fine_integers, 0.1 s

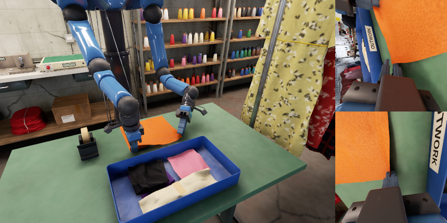R 654 -108 19, -12 3 -99, 99 1 -12, 2. L 645 123 30, 58 -58 -58, -41 41 -82, 13. Base. Camera 1278 -229 548, -80 36 -49, 42 91 -1
65434,-10784,1938,-21339,-21501,977,170,64500,12315,2982,-9636,23204,-12020,1261,0,0,0

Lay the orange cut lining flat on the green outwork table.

65430,-10783,1937,-21333,-21497,986,283,64521,12373,3098,-9638,23191,-12024,2379,14,-6,0
